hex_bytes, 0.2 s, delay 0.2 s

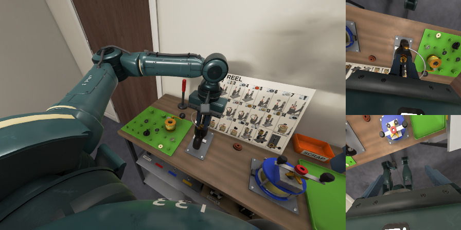R 296 167 52, 0 100 0, 80 0 -60, 110. L 108 314 317, 0 100 0, -84 0 55, 16. Base. Head 37 40. Camera 484, 0 64 77, 100 0 0

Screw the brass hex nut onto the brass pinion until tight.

8008008008008008000008028048018017FDCDEFFF800800800800800
